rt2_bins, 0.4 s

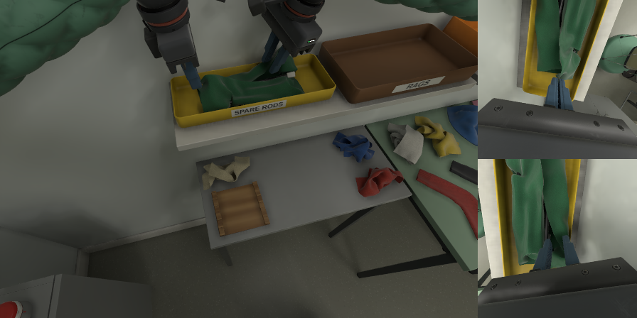R 839 54 435, 22 23 -95, 90 32 29, 22. L 791 226 457, 8 -13 -99, -100 -3 -7, 2. Base. Camera 417 211 748, 52 -9 -85, -21 -98 -3

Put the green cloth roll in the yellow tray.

0 130 130 120 128 128 128 204 128 128 128 128 128 128 250 128 128 128
